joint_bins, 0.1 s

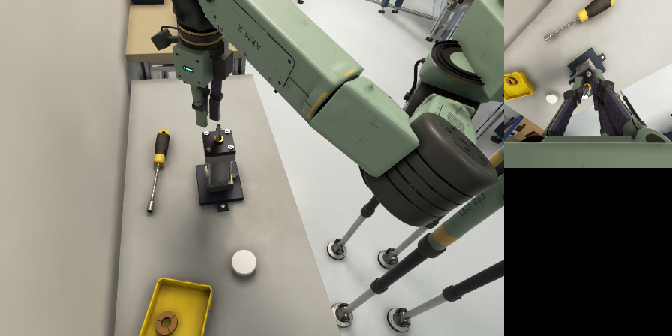R joints -66 109 71 100 67 104 -23, 679 93 203, 0 0 -100, -29 -96 0, 15. Torso joints 602. Base. Camera 575 513 584, 1 -63 -78, -99 -11 8

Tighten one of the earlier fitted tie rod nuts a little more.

126 127 123 129 127 132 144 31 128 128 128 128
